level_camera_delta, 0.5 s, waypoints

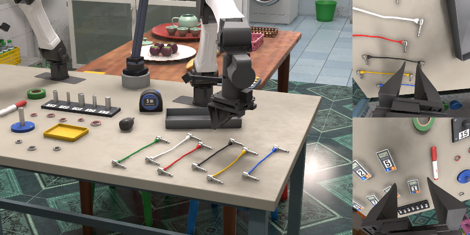R -607 503 1771, 4 100 0, 86 -4 -51, 75. L 100 560 1412, -1 100 5, 62 -3 79, 28. Camera 630, 0 36 93, 100 1 0

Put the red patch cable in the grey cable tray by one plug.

L481528492501481499500
